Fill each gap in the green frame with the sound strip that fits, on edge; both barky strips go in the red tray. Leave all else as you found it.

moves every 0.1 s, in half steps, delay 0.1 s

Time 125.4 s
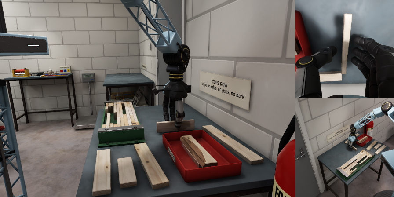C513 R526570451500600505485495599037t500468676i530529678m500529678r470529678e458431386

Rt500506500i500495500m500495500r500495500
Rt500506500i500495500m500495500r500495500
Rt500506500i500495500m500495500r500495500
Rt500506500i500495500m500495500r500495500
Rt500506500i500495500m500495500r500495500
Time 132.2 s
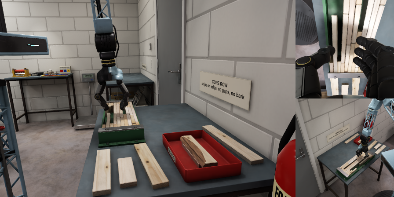C513 R457555464506600501598494518050t500463676i530536678m500536678r470536678e440374436

R512458495500500492500t500494500i500506500m500506500r500506500
R514458495501500488500t500490500i500510500m500510501r500510501e468462496
R516470494503500486500t500488500i500511500m500511500r500511500e482478475
R518476492503500486500t500488500i500512500m500512500r500512500e492490449
R520476493503500486500t500488500i500512500m500512500r500512500e495494437
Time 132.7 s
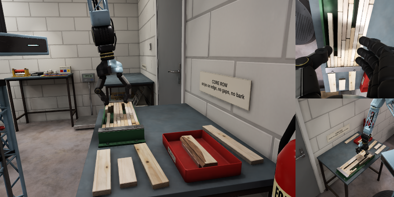C513 R460547463514599502597486518067t500454676i530544678m500544678r470544678e435367434

R522472493504500483500t500488500i500512500m500512500r500512500e495496431
R527468492505500479500t500487500i500511500m500511500r500511500e496500418
R534464490506500475500t500487500i500511500m500511500r500511500e494504410
R538460487507500471500e493508407
R543454486509500465500e491510407
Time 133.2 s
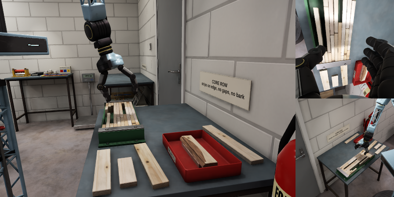C513 R468539461530595506594469517102t500437676i530562679m500562679r470562679e433366416

R544452489509500465500e491514413
R542456488508500467500e492516426
R529470491506500477500e496514450
Re501510473
hold
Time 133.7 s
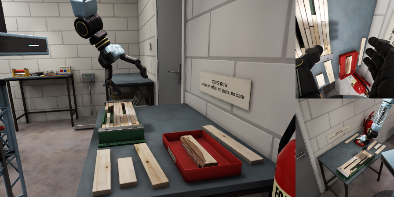C513 R478528458555583511582444514111t500432676i530566679m500566679r470566679e430368397

R500502500
Rt500501500i500501500m500501500r500501500
R513508497t500505500i500497500m500497500r500498500
R537520493499500504500t500508500i500494500m500494500r500494500
R559530488498498508500t500511500i500491500m500491500r500490500
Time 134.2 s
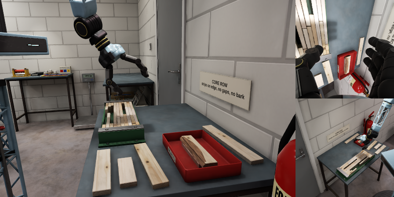C513 R480528458556582511581443514110t500433676i530566679m500566679r470566679e431370396

R569534487497498512500i500489500m500489500r500489500e518512525
R574534486497498514500t500506500i500489500m500489500r500489500e520508544
R574536486496498516500t500505500i500489500m500489500r500489500
R569534487496500516500t500505500i500489500m500489500r500489500
R561528487497500514500t500506500i500495500m500495500r500495500
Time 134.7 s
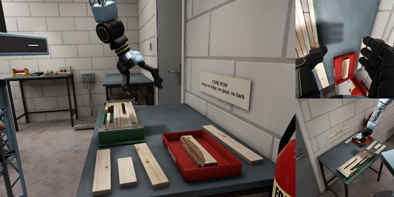C513 R499538454545589510587454517082t500444676i530549678m500549678r470549679e438374406

R554524491497500512500t500508500i500495500m500495500r500495500
R545520493498500510500t500510500i500496500m500496500r500496500
R534518494498500508500t500501499i500497499m500497499r500497499
R529514493496500507500t500500499
R529514493496500507500t500502500i500499500m500499500r500499500
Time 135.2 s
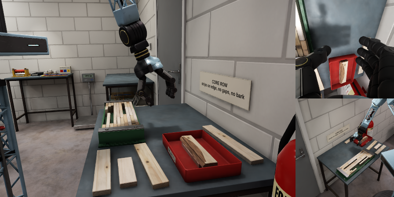C513 R510544452537593509591462518066t500453676i530542678m500542678r470542678e441375422

R530512497497500505500t500503500i500499500m500499500r500499500
R532514496499500506500t500508499i500496500m500496500r500496500
R537516491498500508500t500502500i500500501m500500501r500499500e508532599
R541518492496498509500t500503500i500499500m500499500r500499500e511542587
R543522492496498509500t500499500i500502500m500502500r500502500e514548576
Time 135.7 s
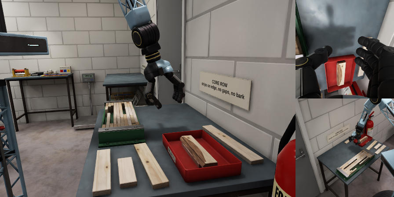C513 R519548450530595508593469518060t500457675i530540678m500540678r470540678e443380449

R552528489495500511500e519568581
R567530486497500514500i500501500e524590583
R578528487496498517500e529600565
R582522486494498517500e531598539
R581516481494498515500
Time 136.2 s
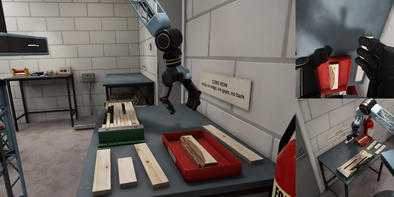C513 R534555447518598505596482521062t500456676i530541678m500542678r470541678e449400468

R577514482494498515500
R566520486497500512500
R554530489498500508500
R544536490
R537540493500500500500
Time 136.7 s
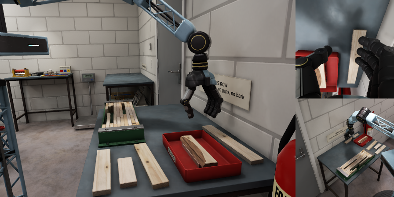C513 R552560443504600501597496522063t500456676i530541678m500542678r470541678e458425468

R533538494500500500500
R529534493
R517520496
hold
R500498502
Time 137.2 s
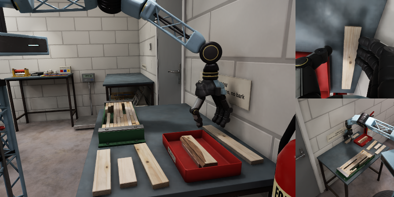C513 R560569441503600501597497522063t500456676i530541678m500542678r470541678e462439463

hold
R500502498
R500506500
R500512500
R500518500
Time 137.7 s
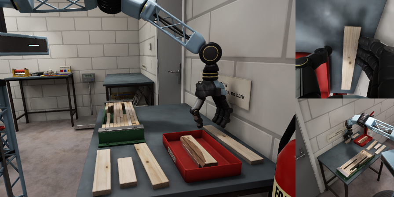C513 R560569441504600501597496522063t500456676i530541678m500542678r470541678e462440463

R500522498e504516493
R498518500e503512495
R500512500e501506494
R500504500
hold
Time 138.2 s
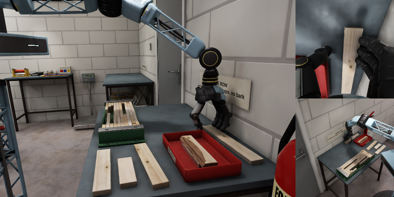C513 R560574441504600501597496522063t500456676i530541678m500542678r470541678e462443462

hold
R496500499500496500500t500503500i500497500m500497500r500497500
R492500498500494500500t500505500i500495500m500495500r500495500
R490500498500494500500m500495500
R491500496500492502500t500500501i500499500m500499500r500500501
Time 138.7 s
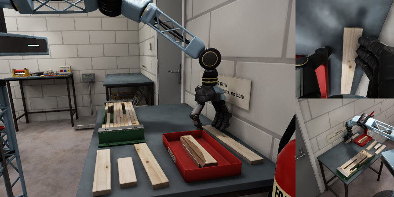C513 R560574441504600501597496525059t500458676i530540678m500540678r470540678e462442462

R493500496500492502500t500503500i500499500m500499500r500499500
R493500496500492500500t500508498i500496499m500496499r500496499
R493500496500494500500t500513497i500493499m500493499r500493499
R495502497500496500500m500494499
R506508501497498503500t500496501i500501500m500501500r500501500
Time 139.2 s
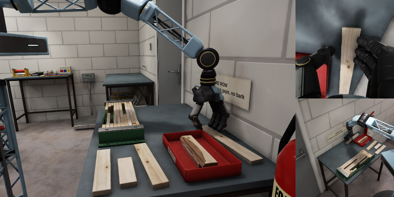C513 R558574440504600501595496531046t500465674i530535678m500535678r470535677e462440462

R517514504497498505500i500503501m500503501r500503501
R516520504m500504501r500504501
R506516501
R500506500m500501500r500501500
hold
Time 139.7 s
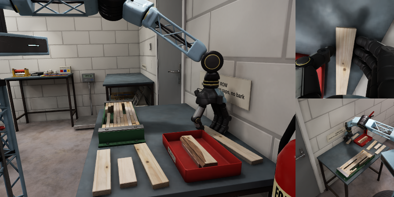C513 R560577441501600500595499532050t500462675i530536678m500536678r470536678e463446461

hold
Rt500503501i500497500m500496500r500496500
Rt500507500i500493500m500493500r500493500
Rt500510500i500490500m500490500r500490500
Rt500512500i500488500m500489500r500489500
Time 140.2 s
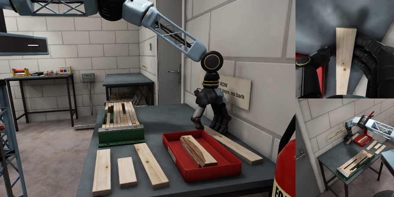C513 R560577441501600500595499532047t500463676i530533678m500533678r470533678e463447461

Rt500501500i500499500m500499500r500497500
Rt500503499i500500499m500500499r500500499
Rt500507498i500499499m500499499r500499499
Rt500509498i500497499m500496499r500497499
R498504500i500496499r500496499
R498502500500502498500t500509498i500495499r500495499
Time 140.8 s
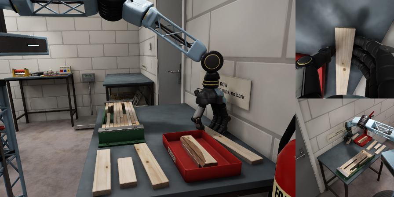C513 R560577441501600500595499532041t500465676i530530678m500530678r470530678e463447461

R496500507m500495499
R489498520500498500500
R481496534500492500500
R473496543500488500500
R462496544500484500500
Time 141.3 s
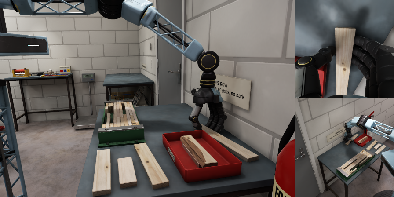C513 R557577446501600500594499535041t500466676i530530678m500530678r470530678e462444464

R452498543500480500500e482454537
R444498543500476500500e481446532
R438496542500472500500
R430498538500468500500
R426498533500464502500
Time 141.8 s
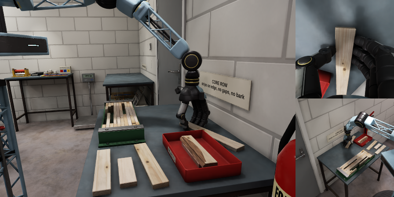C513 R543576457502600500584498554041t500466676i530530678m500530678r470530678e457432474

R424498524500460502500e482444512
R426498514500456502500e486444498
R428498507500454502500
R433500497500454502500e488460499
R440500491500456500500e490466498
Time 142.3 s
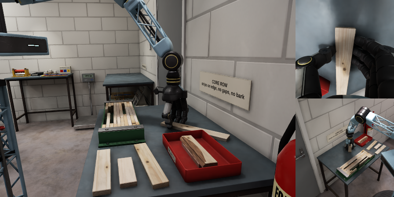C513 R524576462501600501557499582041t500466676i530530678m500530678r470530678e453417476

R451500483500456500500
R460498479500458502500
R467500477500460502500e502484484
R476502481500464502500e501490488
R483504479500470502500e505494481
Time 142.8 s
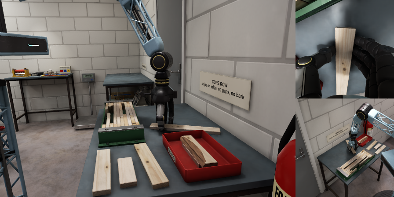C513 R512576458501600501522499598041t500466676i530530678m500530678r470530678e452410473

R490506481500478500500e507498479
Re502496490
R496502499
hold
hold
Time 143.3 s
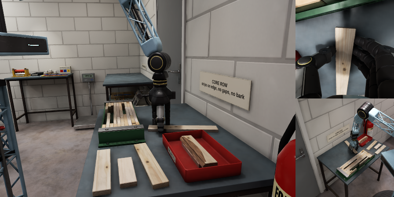C513 R510577455501600500509499600041t500466676i530530678m500530678r470530678e453408469

Rt500504499i500498499m500498499r500498499
Rt500499500i500499500m500499500r500499500
Ri500501500m500501500r500501500
Rt500499500
Rt500499500i500502500m500502500r500501500
Rr500502500
Rt500496500i500505500m500505500r500505500
Rt500495500i500505500m500505500r500505500
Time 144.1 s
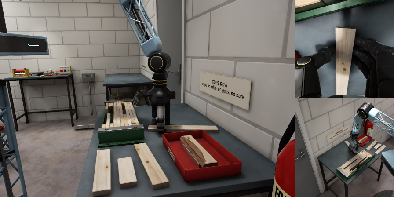C513 R510577455501600501509499600044t500464676i530532678m500532678r470531678e452408469

Rt500495500i500505500m500505500r500505500
Rt500496500
R507500498502500500500t500497500
R517494492506500500500
R536492487508500500500t500499500
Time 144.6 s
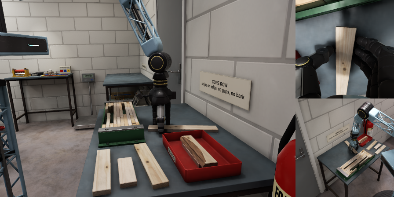C513 R511577455501600502509498600055t500459676i530537678m500537678r470537678e453408469

R559492488508500500500t500504500i500498500m500498500r500498500
R577496491508502500500t500501500i500499500m500499500r500499500
R582498492509502498500e523538465
R572500492509500498500t500501500e521536464
R549502494e517530475
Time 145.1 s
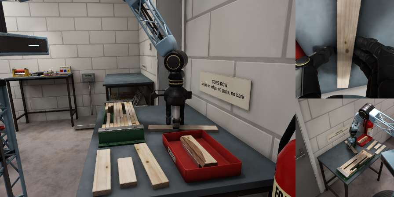C513 R528576452501600509509491599053t500460676i530536678m500536678r470536678e457414461

R528504497502500499500t500502500
R512506501
hold
hold
hold
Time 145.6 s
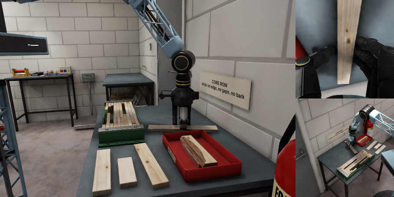C513 R533576451501599510509490599051t500462675i530536678m500536678r470536678e459419458

Rt500501501i500498500m500498500r500498500
Rt500505500i500495500m500495500r500494500
Rt500508500i500492500m500491500r500491500
Rt500511500i500490500m500489500r500489500
R500504502500500500500t500512500i500488500m500488500r500500499
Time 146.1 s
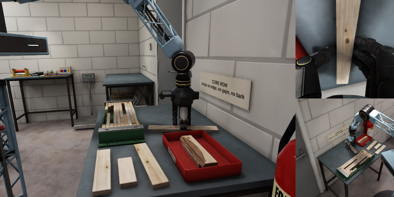C513 R534576451501599510509490599042t500465676i530531678m500530678r470530678e459419458

R500504502498500500500t500501499i500500499m500500499r500499499
R499502506487500501500t500504498i500500499m500499499r500498499
R499498510475500502500t500508497i500498498m500498498r500496499
R500494516466500504500m500496499
R499494518462500503500i500496499r500496499
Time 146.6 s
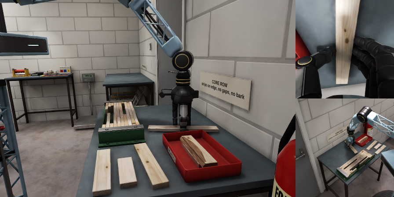C513 R534575452500600498509502600040t500466676i530530678m500529678r470529678e457421467

R500494515462500503500t500508498m500496499
R500494515462500503500e452574616
R500496515462500503500m500496499e449592613
R500498516460500502500e448598598
R500498515460500502500e451604580
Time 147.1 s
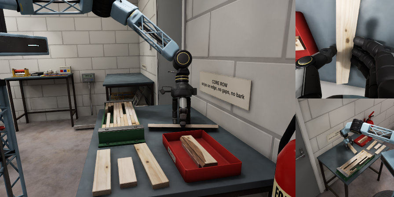C513 R534574455496594467509533594036t500468675i530528677m500528678r470527677e447437495

R500502515460500502500t500503500i500499500m500498500r500498500
R500504515462500503500t500503500i500499500e455612548
R501504513462500503500t500504499i500498500m500498500r500498500e461620533
R500506515462498503500t500505499m500497500r500497500e469616517
R501508513464498503500t500506499i500497500e482598498
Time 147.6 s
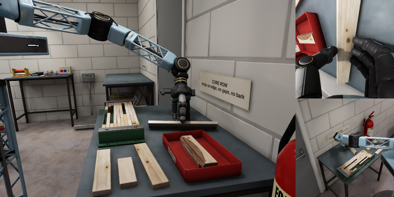C513 R534573459494578438507562578033t500470675i530527677m500526678r470526677e437464510

R500506508477500500500r500496500
R498504501490500499500t500507498m500497499
hold
R499504498i500497499m500497499r500496499
R499504498500500500500t500505499i500498499r500497499
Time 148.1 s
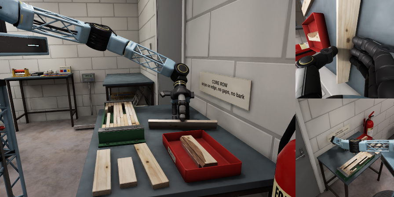C513 R534573460493569428506572569032t500471675i530526678m500526678r470525678e434476510

R500502502506500500500t500502500i500499500m500499500r500499500e497498505
R499502506515500498500t500499500i500501500m500501500r500501500e495488513
R499498510523500498500
R501496513528500497500t500500499i500502500m500502500r500502500
R500494515532500498500i500502500m500502500r500502500
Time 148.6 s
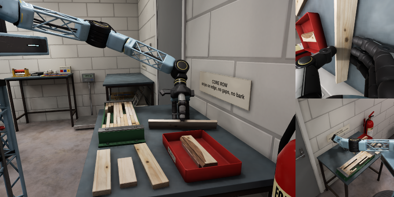C513 R535573462494577437507563577036t500467676i530526678m500526678r470526678e433473512

R500490516536500497500t500501499i500503500m500503500r500503500
R500488515538500497500
R501488511538500497500t500502500
R501484504536500497500
R498478500534500496500t500502500
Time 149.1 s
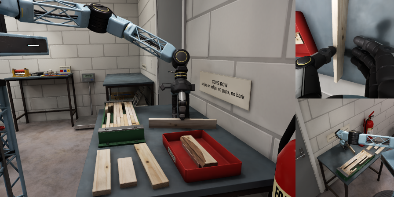C513 R535570466497593463508537593040t500466675i530529678m500529678r470529678e436454511

R497482479536502497500
R497490462540502498500i500501500m500502500r500501500
R499506456544500499500r500502500
R499518465542500496500t500500501i500501500
R499514481528500497500i500501500
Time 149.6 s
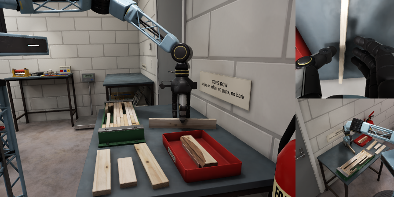C513 R534569460500600497509503600040t500467675i530530678m500531678r470530678e445433497

R500504494
hold
hold
hold
hold
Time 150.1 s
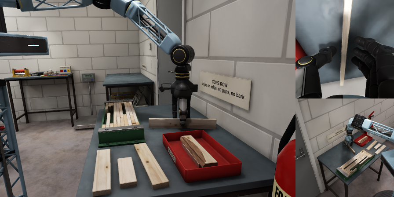C513 R534570459501600505509495599041t500467676i530531678m500531678r470531678e449429489

hold
R499500498
hold
hold
hold
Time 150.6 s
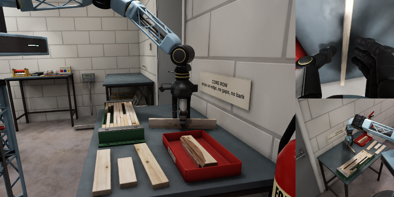C513 R534570458501600505509495599041t500467676i530531678m500531678r470531678e450429489

R499500498t500504500i500497500m500497500r500496500
R499500496500502500500t500505500i500495500m500495500r500494500
R499500496t500505500m500495500
Rt500505500i500495500m500495500r500494500
Rt500505500i500495500m500495500r500494500
Rt500505500i500495500m500495500r500494500
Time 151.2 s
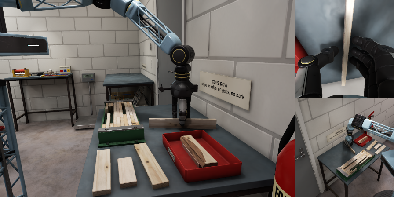C513 R534570458501600505510495599029t500473676i530525678m500525678r470524678e450429489

Rt500505500i500495500m500495500r500494500
Rt500505500i500495500m500495500r500494500
Rt500505500i500495500m500495500r500494500
Rt500505500i500495500m500495500r500494500
Rt500502500i500495500m500495500r500499499
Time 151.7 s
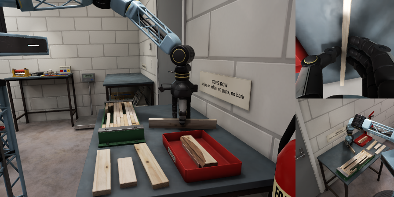C513 R534570458501600505510495599015t500480676i530518678m500518678r470516679e450429489

Rt500499500i500495500m500495500
Rt500502499i500499500m500499500r500497499
Rt500508497i500499499m500498499r500494499
Rt500514495i500497498m500497498r500492498
Rt500516494i500494497m500494497r500491497
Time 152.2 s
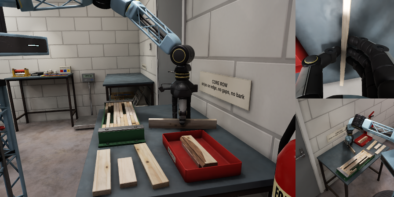C513 R534570458501600505510495599011t500481676i530516678m500515678r470514679e450429489

Ri500493497
Rt500513495i500492497m500493497
R500490500
R500474500
R496452501500502500500
R491428502500504500500
